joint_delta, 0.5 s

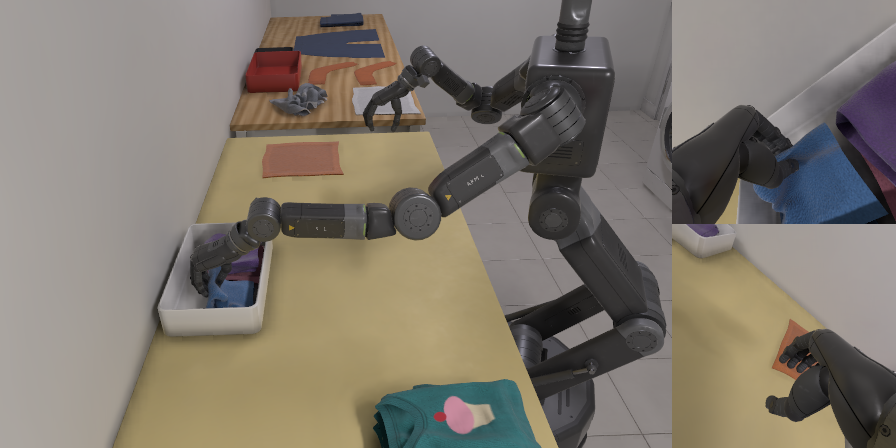R joints 38 35 -26 121 41 -89 22, 473 -167 182, 7 3 -100, 93 37 8, 49, tips 15 15 125, 21 79 125, 4 79 125, -13 79 122, -27 82 109. L joints 52 30 -1 40 20 -47 0, 667 541 69, 17 7 -98, -91 -36 -19, 4, tips 17 -31 125, 22 -51 126, 5 -49 126, -13 -48 122, -27 -49 109. Torso joints 304. Base. Camera 60 1346 823, 30 -79 -53, -94 -34 -3

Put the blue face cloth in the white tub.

R500500500500500500500501t500500500i500499500m500500500r500499500l500499500 L519490497426505565476496t502460481i497525487m500512493r500500499l500499500 B500500500
